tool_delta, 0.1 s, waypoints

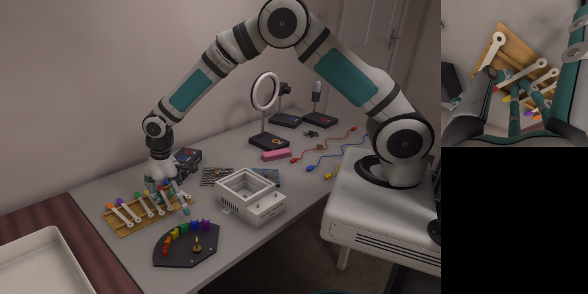R -176 584 799, -4 100 6, -91 -1 -42, 19, tips 0 -18 146, 113 -36 129, 10 14 146, -10 14 146, -113 -36 129. Base. Camera 611, 0 46 89, 100 0 0

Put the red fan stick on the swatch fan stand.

R501498506500500500492t500504500i499500501m498497500r502496500l501500501 B500500500
